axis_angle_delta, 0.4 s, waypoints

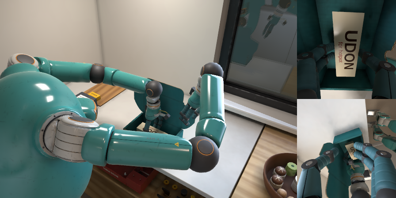R 496 -225 230, -3 26 -97, -100 1 4, 32, tips 0 -25 146, 12 24 147, -12 24 147. L 457 -41 59, 0 1 -100, -96 -28 0, 47, tips 0 33 145, 12 -32 146, -12 -31 147. Base. Camera -120 -719 847, 52 64 -56, 78 -63 1

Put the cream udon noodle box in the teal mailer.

right position: 0.0 0.0 0.0; rotation: 0.32 0.28 -0.91 0.9; gripper: 3.3; thumb: 0.0 0.0 0.0; index: 0.0 -0.1 0.0; middle: 0.0 -0.1 0.0
left position: 0.0 0.0 -3.0; rotation: -0.32 -0.78 -0.53 0.3; gripper: 3.2; thumb: 0.0 -0.9 -0.2; index: 0.0 0.7 -0.1; middle: 0.0 0.7 -0.1
base: 0.0 0.0 0.0
